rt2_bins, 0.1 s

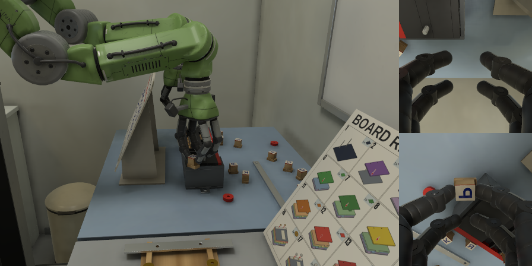R 489 -162 105, 3 -5 -100, -64 76 -6, 17, tips 18 -16 147, 18 16 147, -18 13 146, -18 -13 146. L 458 139 131, 1 31 -95, -100 3 0, 28, tips 19 22 147, 18 -22 147, -18 -22 146, -18 22 146. Base. Camera 405 -883 434, 11 93 -36, 99 -11 2

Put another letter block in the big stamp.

0 130 133 130 127 127 87 252 128 128 128 128 128 128 128 128 128 128 128 128 128 128 128 128 128 128 198 128 128 128 128 128 128 128 128 128 128 128 128 128 128 128
